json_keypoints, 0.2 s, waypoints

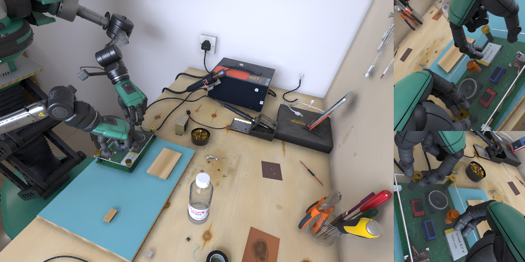R 548 -29 61, 1 -1 -100, 63 78 0, 47, tips 15 17 124, 24 78 125, 6 78 125, -10 41 65, -22 40 58. L 502 94 62, 0 0 -100, -95 30 0, 8, tips 15 -35 124, 24 -58 126, 6 -58 125, -9 -41 63, -21 -39 57. Base. Camera 926 -399 558, -27 72 -64, 91 41 7
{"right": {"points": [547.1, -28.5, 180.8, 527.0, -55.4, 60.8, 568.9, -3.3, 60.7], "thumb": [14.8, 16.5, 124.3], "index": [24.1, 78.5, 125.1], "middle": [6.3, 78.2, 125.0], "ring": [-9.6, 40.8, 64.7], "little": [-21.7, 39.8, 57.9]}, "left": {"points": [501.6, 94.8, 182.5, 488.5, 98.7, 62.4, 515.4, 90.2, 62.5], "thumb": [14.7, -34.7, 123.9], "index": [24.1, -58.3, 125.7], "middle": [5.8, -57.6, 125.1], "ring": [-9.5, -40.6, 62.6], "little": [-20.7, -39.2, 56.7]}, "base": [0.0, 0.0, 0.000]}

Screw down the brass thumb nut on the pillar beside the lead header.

{"right": {"points": [546.8, -29.5, 172.2, 526.0, -57.2, 52.4, 568.7, -4.0, 52.1], "thumb": [14.7, 15.2, 124.7], "index": [24.0, 78.6, 125.2], "middle": [6.3, 77.8, 125.0], "ring": [-9.6, 40.8, 64.8], "little": [-21.3, 39.8, 57.1]}, "left": {"points": [503.2, 95.0, 182.3, 495.8, 101.2, 62.3, 510.8, 87.9, 62.3], "thumb": [16.9, -51.7, 117.8], "index": [22.1, -48.8, 122.6], "middle": [5.5, -50.0, 121.6], "ring": [-10.5, -40.7, 60.4], "little": [-20.5, -39.8, 54.5]}}
